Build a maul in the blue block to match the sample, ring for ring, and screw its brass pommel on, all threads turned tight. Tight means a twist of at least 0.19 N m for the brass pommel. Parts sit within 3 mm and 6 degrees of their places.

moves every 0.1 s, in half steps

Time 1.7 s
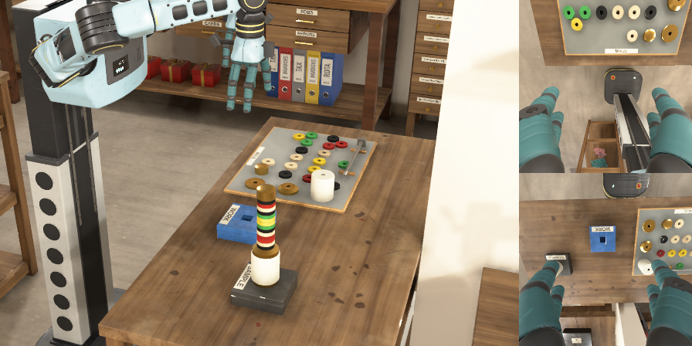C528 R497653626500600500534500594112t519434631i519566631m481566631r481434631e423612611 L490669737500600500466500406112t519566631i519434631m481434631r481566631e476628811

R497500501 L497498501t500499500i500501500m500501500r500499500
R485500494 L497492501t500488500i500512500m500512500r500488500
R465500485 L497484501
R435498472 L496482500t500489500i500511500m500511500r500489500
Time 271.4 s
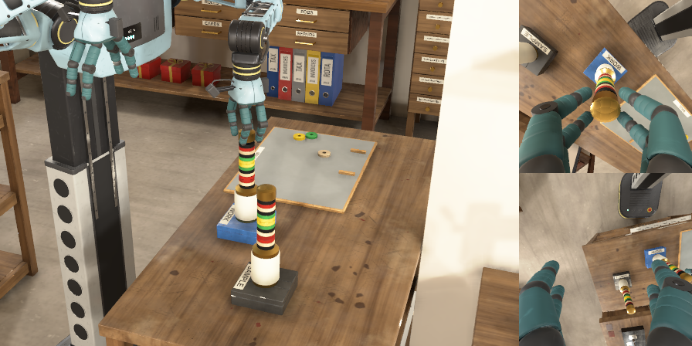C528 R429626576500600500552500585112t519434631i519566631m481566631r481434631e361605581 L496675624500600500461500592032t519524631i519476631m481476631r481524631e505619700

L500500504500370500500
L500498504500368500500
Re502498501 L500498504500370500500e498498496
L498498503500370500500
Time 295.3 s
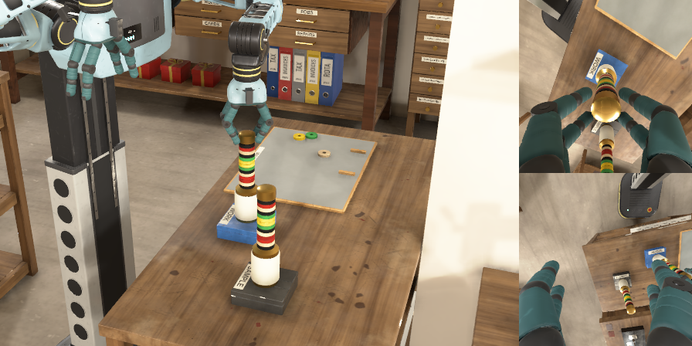C528 R429626576500600500552500585112t519434631i519566631m481566631r481434631e361605581 L496675624500600500597500524032t518524631i519476631m481476631r481524631e505619700

L500498504500370500500e500500500
L498500503500370500500
L499498502500368500500
L499498502500368500500e499498497
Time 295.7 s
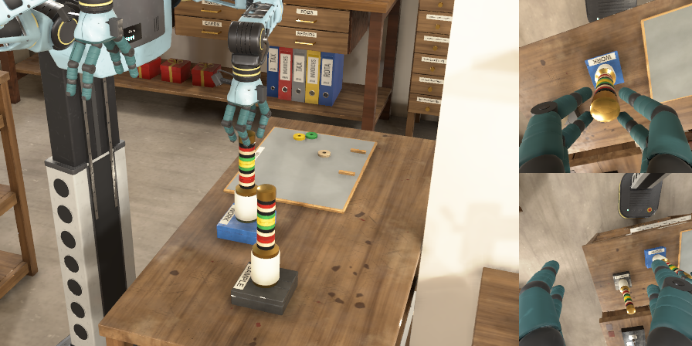C528 R429626576500600500552500585112t519434631i519566631m481566631r481434631e361605581 L496675624501600500550500587032t518524631i519476631m481476631r481524631e505619700

L500498504499368502500
L500500504500370500500
L500500504500370500500e499498497
L498498503502370501500
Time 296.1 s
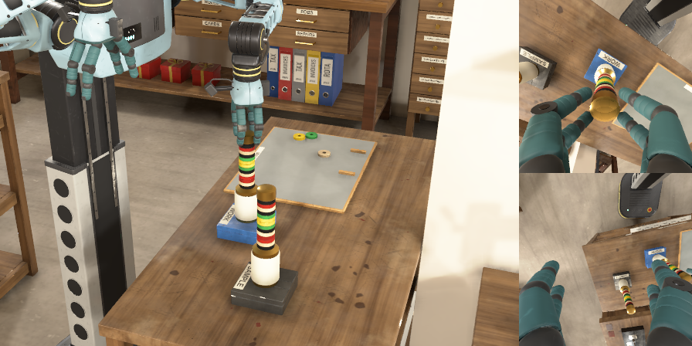C528 R429626576500600500552500585112t519434631i519566631m481566631r481434631e361605581 L496676624500600500472500596032t518524631i519476631m481476631r481524631e505619700

L498498503500368500500
L498498503500368500500e501498498
L500500504500368500500
L500498504500370500500
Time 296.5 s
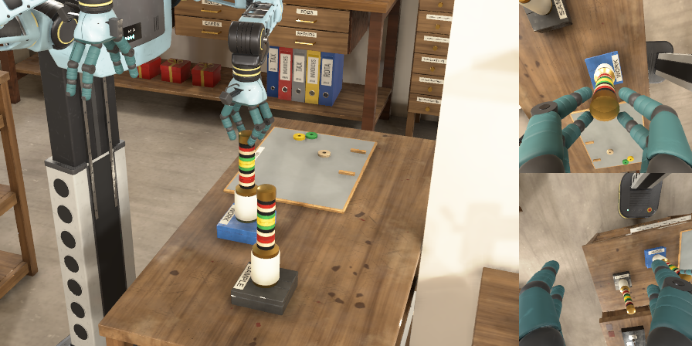C528 R429626576500600500552500585112t519434631i519566631m481566631r481434631e361605581 L496675624500600500411500546032t518524631i519476631m481476631r481524631e505618700

Re502498501 L500500504500370500500e498498499
L498498503500370500500
L499498502500368500500
Re500500500 L498498503500368500500e498496496
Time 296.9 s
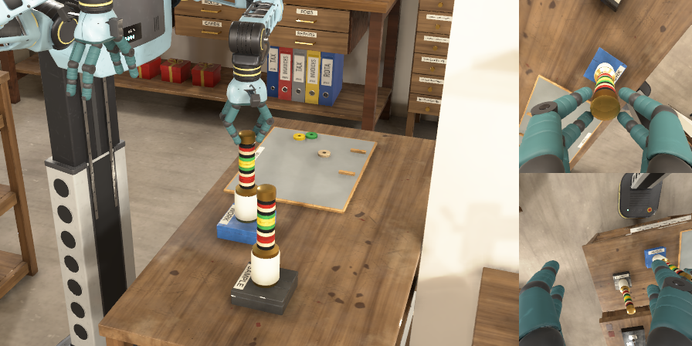C528 R429626576500600500552500585112t519434631i519566631m481566631r481434631e361605581 L496675624500600500405500468032t518524631i519476631m481476631r481524631e505618700

L498500503500368500500
L500498504500376500500
L500498504500414500500
hold
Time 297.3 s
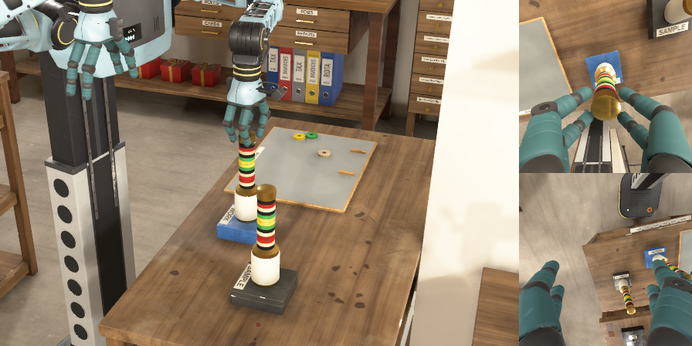C528 R429626576500600500552500585112t519434631i519566631m481566631r481434631e361605581 L496675624500600500446500416032t518524631i519476631m481476631r481524631e505618701

L498500503500488500500
hold
hold
L500498504500502500500t500494500i500505500m500506500r500495500
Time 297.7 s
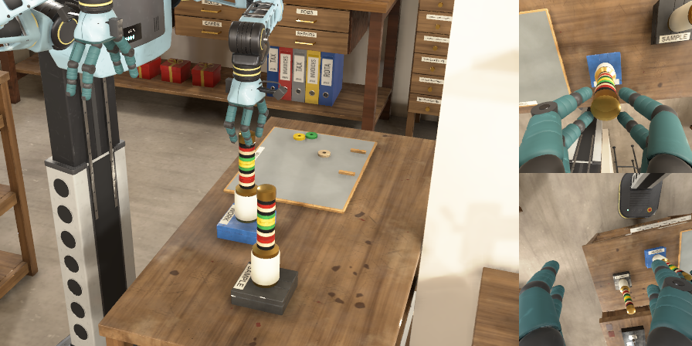C528 R429626576500600500552500585112t519434631i519566631m481566631r481434631e361605581 L496675624500600500456500410032t518524631i519476631m481476631r481524631e505618701

L500498504500504500500
L500498504500508500500t500494500i500505500m500506500r500495500
L499500502500516500500t500494500i500505500m500506500r500495500
L498500503500550500500t500494500i500505500m500506500r500495500
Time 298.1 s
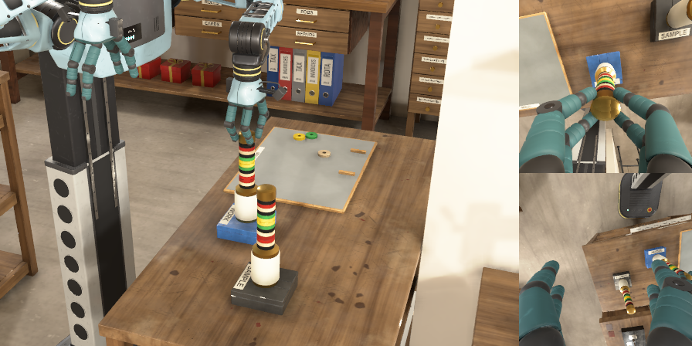C528 R429626576500600500552500585112t519434631i519566631m481566631r481434631e361605581 L496675624500600500450500414018t518516632i519482631m481483631r481518631e505618701

L498500503498588499500t500500499i500505500m500506500r500495500e498498496
L500498504498616499500i500501500m500500499r500495500
L500498504498626499500t500495499i500504499m500505499r500496499
L500500504500628500500t500489497i500511496m500512495r500489496
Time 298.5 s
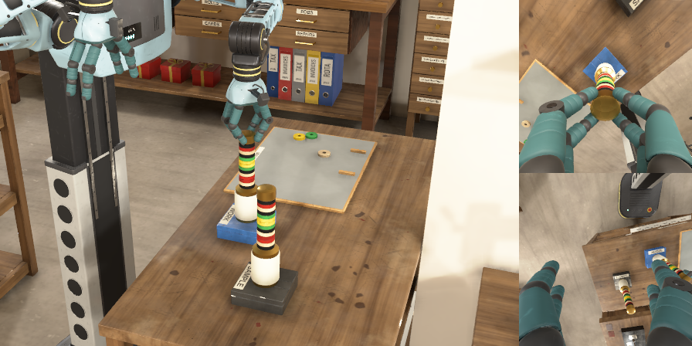C528 R430626576500600500552500585112t519434631i519566631m481566631r481434631e361605581 L496675624500600500410500456017t519516631i519483632m481485631r481516632e505618701

L498500503500628500500t500484494i500520491m500520491r500482491e499500497
L498498503500628500500t500485494i500522490m500521490r500480490
L498498503497628501500
L500498504497628501500
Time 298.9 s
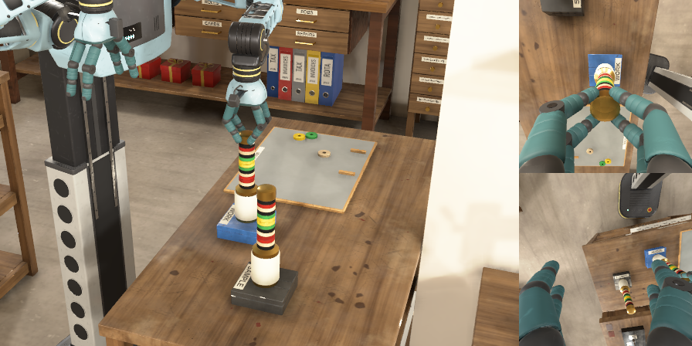C528 R430626576500600500552500585112t519434631i519566631m481566631r481434631e361605581 L496676624500600500405500533012t520512630i519484631m481487631r481514630e505619700

Re502498501 L500498504497628501500t499488495i500521490e499498497
L498498503500628500500
L498498503500628500500
L498498503500630500500
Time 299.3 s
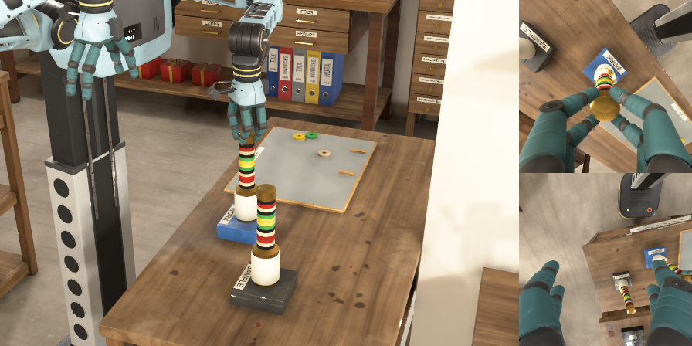C528 R430626576500600500552500585112t519434631i519566631m481566631r481434631e361605581 L496676624500600500465500594011t520512630i519484631m481487631r481514630e505619701

L498498503498630499500
L498498503498628499500e499498497
L498498503500624500500
L498498503500602500500
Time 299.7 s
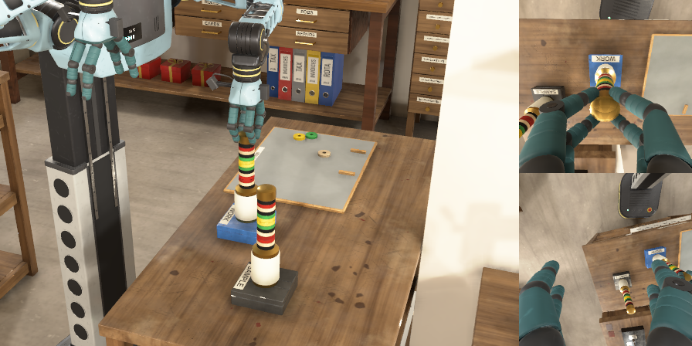C528 R430626576500600500552500585112t519434631i519566631m481566631r481434631e361605581 L496676624500600500541500591011t520512630i519484631m481487631r481514630e505619701

L498498503500576500500
L498496503500558500500
L500496504500552500500t499490496i501519492m501517492r501484493
L500498504500550500500t499492497i501515494m501514494r501488495
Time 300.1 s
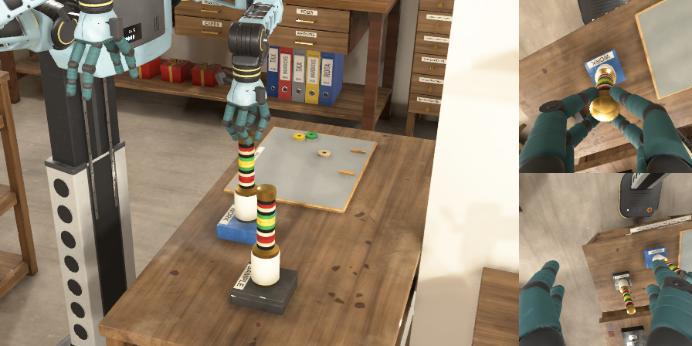C528 R430626576500600500552500585112t519434631i519566631m481566631r481434631e361605581 L496676624500600500572500570012t520512630i519484631m481487631r481514630e505619701

L500498504500550500500i501516494m501514494r501487495
L498498503500550500500i501516494m501514494r501487495e498494496
L498498503500550500500i501516493m501514494r501487494
L498498503500550500500
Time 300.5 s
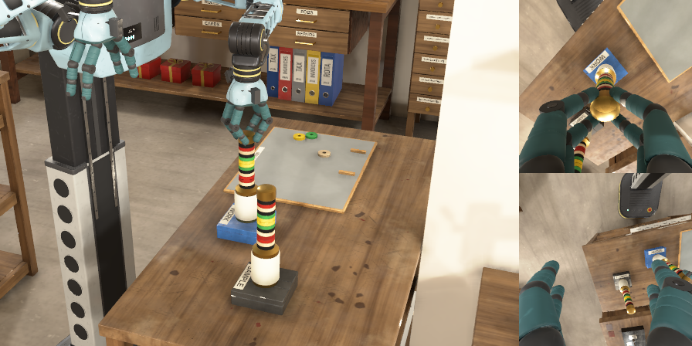C528 R429626576500600500552500585112t519434631i519566631m481566631r481434631e361605581 L496676624500600500590500544012t520512630i519484631m481487631r481514630e505619700

L498498503499550502500
L498498503500550500500
L500498504500552500500
L500498504498552499500
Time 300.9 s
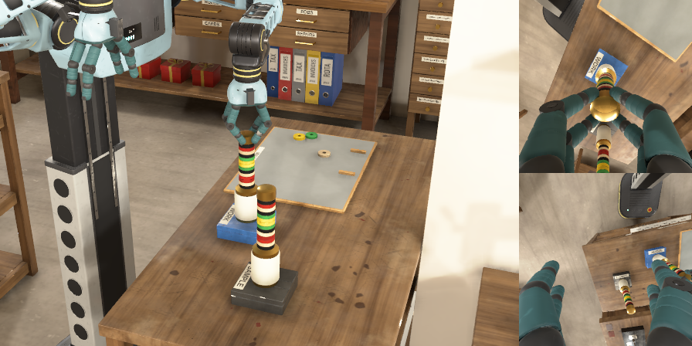C528 R430626576500600500552500585112t519434631i519566631m481566631r481434631e361605581 L496676624500600500599500514012t520512630i519484631m481487631r481514630e505619700

L498498503498550499500t498491497i501517493m501515494r501485494
L497498505500550500500t498490496i501519492m501517493r501483493
L497498505500550500500t498489495i501521490m501518491r501481491
L500498504500540500500t498488495i501522490m501519491r501479491
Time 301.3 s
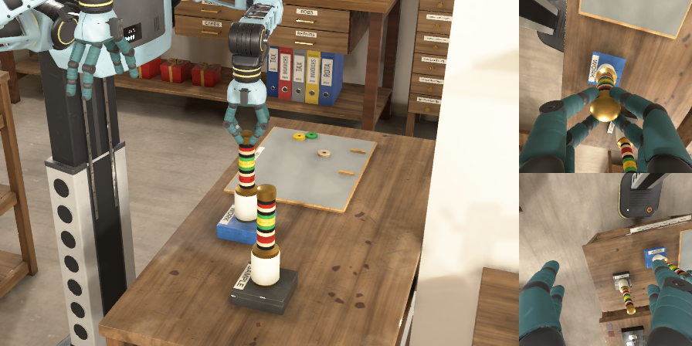C528 R430626576500600500552500585112t519434631i519566631m481566631r481434631e361605581 L496676624500600500599500484012t519512630i519484631m481488630r481515631e505620700

L500498504500530500500i501522489m501519491r501479490
L498498503500500500500i501522489m501518491r501479490
Li501522489m501518491r501479490
Li501522489m501518491r501479490
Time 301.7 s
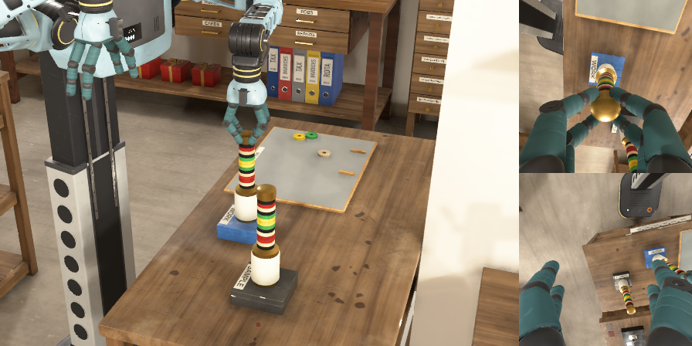C528 R430626576500600500552500585112t519434631i519566631m481566631r481434631e361605581 L496676624500600500598500482011t519512630i519485630m481488631r481514630e505620700

Li501521490m501519491r501480491
Li502521490m502519491r502480491
Li502521490m502519491r502480491
L500498504500506500500i502521490m502519491r502480491
L499498506500516500500i502521490m502519491r502480491
L499498506500522500500i502521490m502519491r502480491
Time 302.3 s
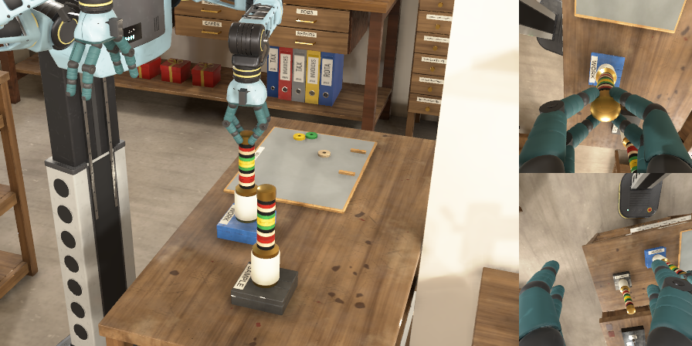C528 R429626576500600500552500585112t519434631i519566631m481566631r481434631e361605581 L496676624500600500598500479011t519512630i519485631m481488630r481515630e505620700

L497498505500522500500i502521490m502519491r502480491
L498498503500516500500i502521490m502518491r502480491
Li502522490m502518492r502480491
Li502522490m502517492r502480491
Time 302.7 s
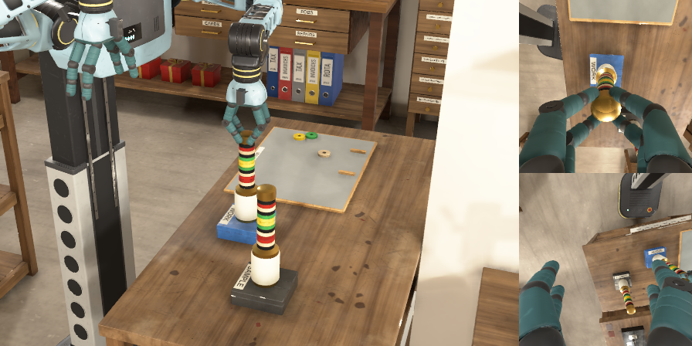C528 R430626576500600500552500585112t519434631i519566631m481566631r481434631e361605581 L496676624500600501595500470011t520512630i519484631m481489630r481515630e505620700

Li502522489m502516492r502480490
Li502522489m502516492r502480490
Lt498489495i502521490m502515492r502481491
Lt499495498i501511496m501507497r501491497
L499498506498500499500t500501500i500499500m500499500r500501500
L499498506498498499500t500502500i500498500m500497500r500503500
L500498504500496500500t499504500i500496500m500496500r500504500
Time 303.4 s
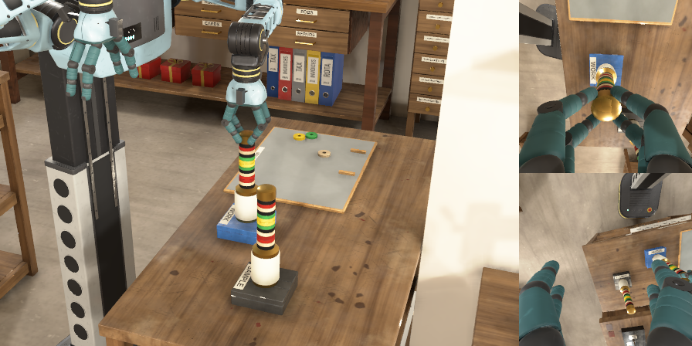C528 R429626576500600500552500585112t519434631i519566631m481566631r481434631e361605581 L496676624501600500596499471016t521514631i519482631m481487630r481517631e505620701

L500498504500494500500t499513500i500489500m500486500r500512500
L498498503500494500500t498522500i500480500m500477500r500520500
L498484503t498519500i500487500m500477499r500514500
L498464503500498500500t499508500i500494500m500489500r500507500
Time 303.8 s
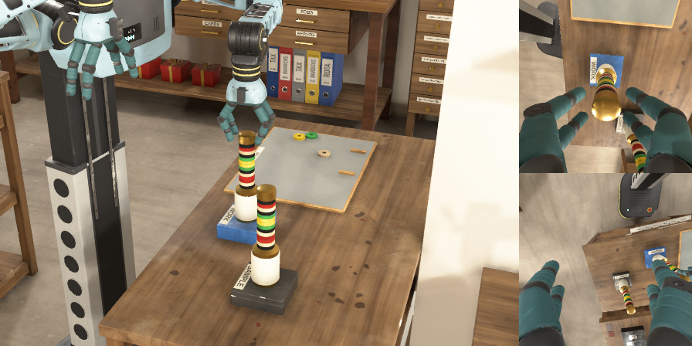C528 R430626576500600500552500585112t519434631i519566631m481566631r481434631e361605581 L496675624501600500596499474052t519535631i519467631m481466630r481533631e505620700

L493440517499494502500m500498500
L485426538500488500500t500498500e517466526
L472432569500480500500e531464550
L458450598500472500500
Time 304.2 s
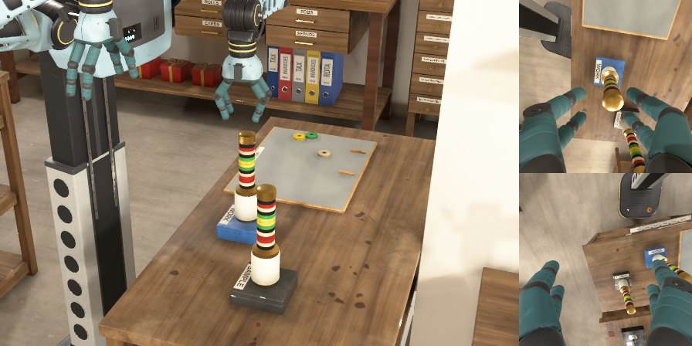C528 R429626576500600500552500585112t519434631i519566631m481566631r481434631e361605581 L493663631501600499598499482050t519533631i519467631m481466631r481533631e508615705

L448468618502466501500
L444476625503464502500
L451482610503468502500
L461488588503474502500
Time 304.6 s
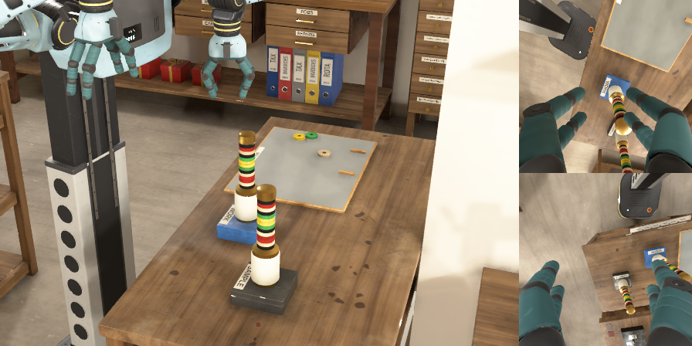C528 R430626576500600500552500585112t519434631i519566631m481566631r481434631e361605581 L484659652501600499600499502050t519533631i519467631m481466631r481533631e515613719

L473492556502482504500
L486496529
hold
L499500506502500501500
